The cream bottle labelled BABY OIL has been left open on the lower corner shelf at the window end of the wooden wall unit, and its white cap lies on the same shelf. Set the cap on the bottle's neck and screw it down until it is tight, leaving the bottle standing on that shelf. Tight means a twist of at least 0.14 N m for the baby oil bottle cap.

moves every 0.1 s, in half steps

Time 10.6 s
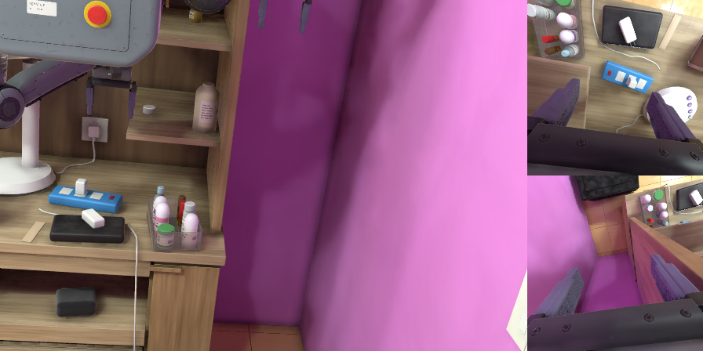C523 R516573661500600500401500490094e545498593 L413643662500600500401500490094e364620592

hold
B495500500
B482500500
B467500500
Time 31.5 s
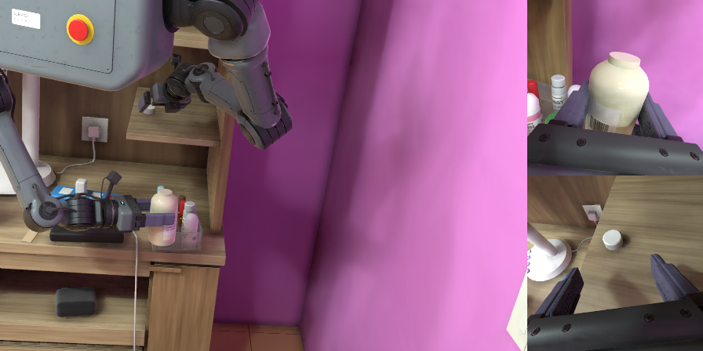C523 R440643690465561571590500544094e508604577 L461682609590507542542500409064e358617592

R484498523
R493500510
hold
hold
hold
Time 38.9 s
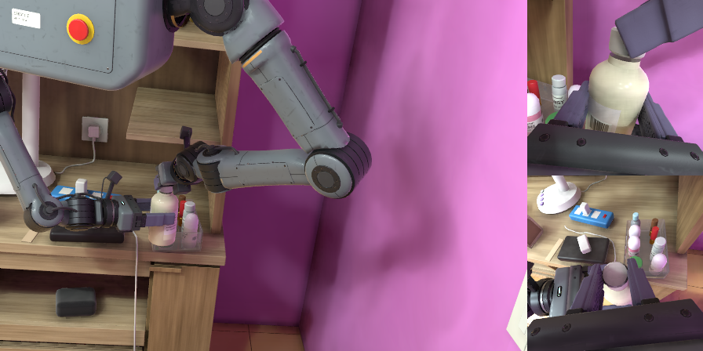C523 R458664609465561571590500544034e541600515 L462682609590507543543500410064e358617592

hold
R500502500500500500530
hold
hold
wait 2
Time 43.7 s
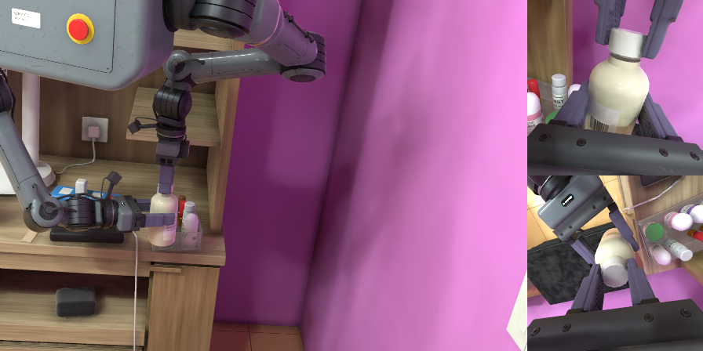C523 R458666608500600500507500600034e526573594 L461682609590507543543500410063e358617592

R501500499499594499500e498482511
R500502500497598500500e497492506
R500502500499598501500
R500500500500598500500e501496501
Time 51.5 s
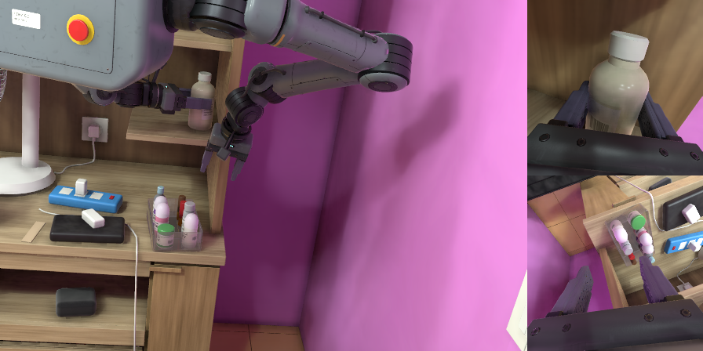C523 R488655616482591536402481497066e561561555 L474632687593507536536500407063e357581632

L500506500
L500506500
L501504501
L500502503
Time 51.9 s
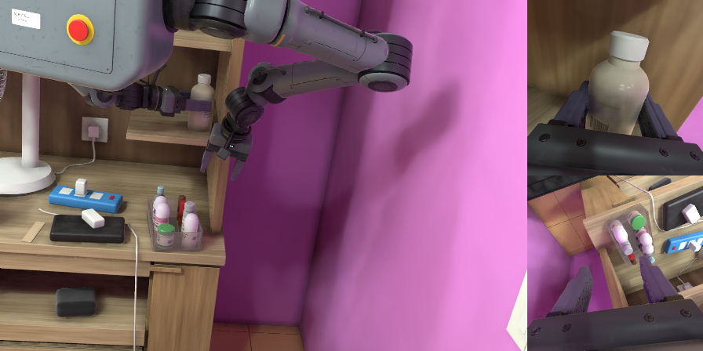C523 R488655616482591536402481497066e561561555 L474634687593507536536500407063e358582631

L500500500
hold
hold
L500502500500500500518
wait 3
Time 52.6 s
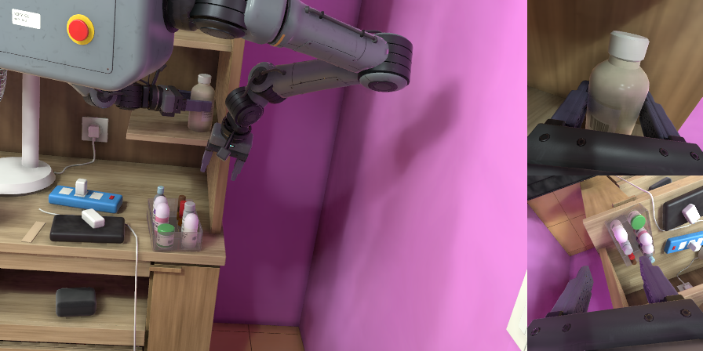C523 R488655617482591536402481497066e561561555 L474634687593507536536500407074e358582631

hold
hold
L496500499
L488500495
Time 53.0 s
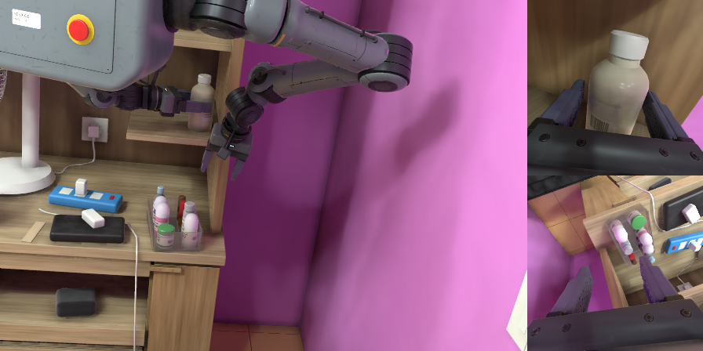C523 R488655617482591536402481497066e561561555 L473634687593507536536500407081e358582631

L476500491
L461498486
L447496478e450482501
L435496473
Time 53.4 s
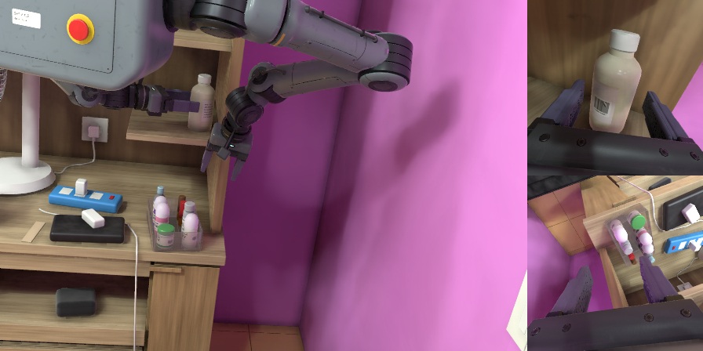C523 R488655617481591536402481497066e561561555 L463633683593507536536500407081e350580631

L431496466
L430494458
L436492455
L443492456
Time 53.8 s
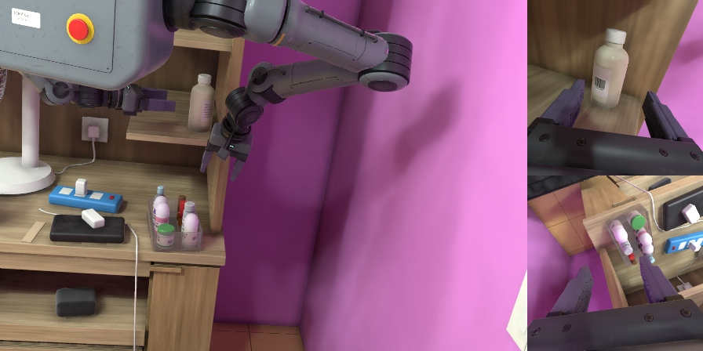C523 R488655617481591536402481497066e561561555 L450632675593507536536500407081e334576629

L456494465
L471496476
L485498486
L494498495
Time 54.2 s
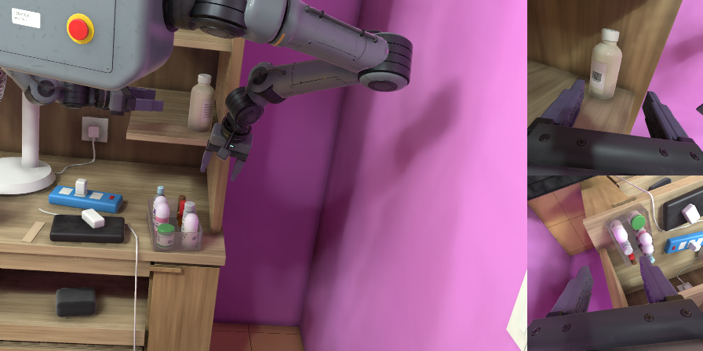C523 R488655617482591536402481497066e561561555 L443631669593507536536500407081e327574626

hold
hold
hold
hold
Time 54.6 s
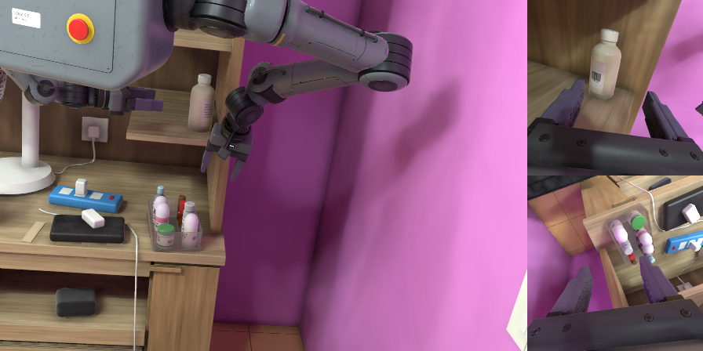C523 R488655617482591536402481497066e561561555 L443631669593507536536500407081e327574626

hold
hold
hold
hold
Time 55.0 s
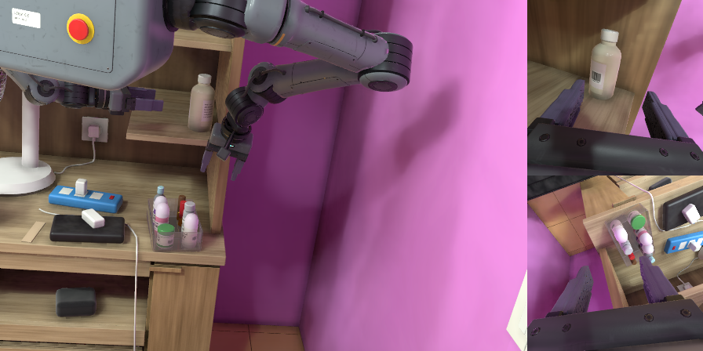C523 R488655617482591536402481497066e561561555 L443631669593507536536500407081e327574626

done
